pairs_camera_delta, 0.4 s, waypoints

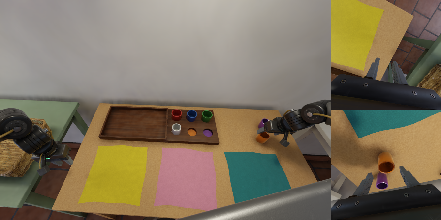R 539 117 796, 3 38 93, -99 -8 7, 74. L -438 230 661, 0 64 77, -99 9 -8, 35. Base. Head -12 50. Camera 1545, 0 -64 -77

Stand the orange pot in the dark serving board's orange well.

R: position x=-3 y=+25 z=+29 rotation rx=+0.0 ry=+0.1 rz=+0.0 grip=-12 | L: position x=+0 y=+0 z=+0 | base forward=+0 left=+0 turn_left=+0.0
